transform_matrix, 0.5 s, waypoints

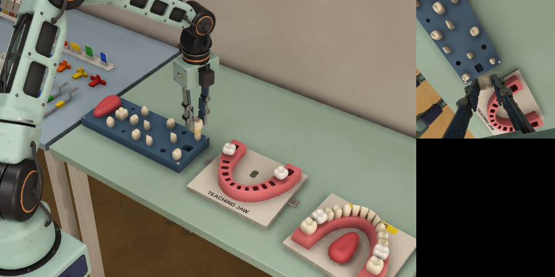R 581 3 127, 0 1 -100, 96 -28 0, 29. Base. Camera -326 -671 1002, 63 44 -64, 58 -81 1
matrix: 0.275 0.961 0.004 0.581 0.961 -0.275 0.006 0.003 0.007 0.002 -1.000 0.127; gripper: 0.029
base: 0.000 0.000 0.000

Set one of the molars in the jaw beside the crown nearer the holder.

matrix: 0.879 0.478 0.000 0.614 0.478 -0.879 -0.004 -0.055 -0.002 0.004 -1.000 0.133; gripper: 0.000
